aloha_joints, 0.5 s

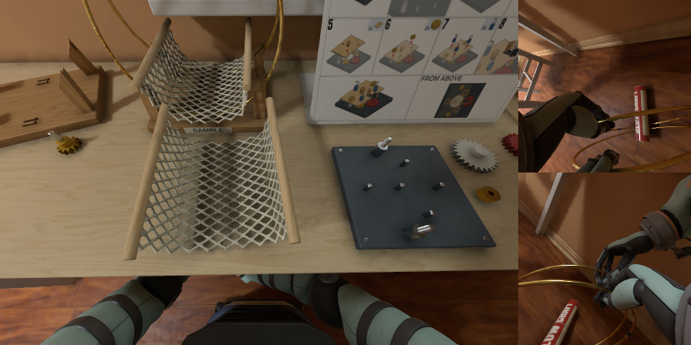R joints 57 -5 -86 35 -29 -47 140, 475 109 275, 20 23 -95, 95 18 25, 0, tips 11 47 100, 17 35 102, 3 38 105. L joints 53 4 -21 44 23 -89 122, 520 122 276, -30 -27 -91, -37 -85 38, 0, tips 9 -42 102, 17 -40 104, 3 -44 106. Torso joints 26. Base. Head 0 32. Camera 325 1 1063, 49 0 -87, 0 -100 0
[0.921, 0.065, -0.374, 0.776, 0.399, -1.552, 2.121, 0.00, 0.009, -0.042, 0.102, 0.017, -0.040, 0.104, 0.003, -0.044, 0.106, 0.994, -0.085, -1.507, 0.603, -0.510, -0.826, 2.439, 0.00, 0.011, 0.047, 0.100, 0.017, 0.035, 0.102, 0.003, 0.038, 0.105, 0.026, 0.000, 0.000, 0.000, 0.000, 0.559]

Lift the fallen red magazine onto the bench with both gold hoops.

[0.921, 0.065, -0.374, 0.774, 0.399, -1.551, 2.122, 0.00, 0.007, -0.052, 0.097, 0.017, -0.034, 0.102, 0.004, -0.037, 0.103, 1.011, -0.036, -1.537, 0.710, -0.419, -0.885, 2.410, 0.00, 0.016, 0.060, 0.092, 0.016, 0.025, 0.097, 0.004, 0.031, 0.100, 0.026, 0.000, 0.000, 0.000, 0.002, 0.561]
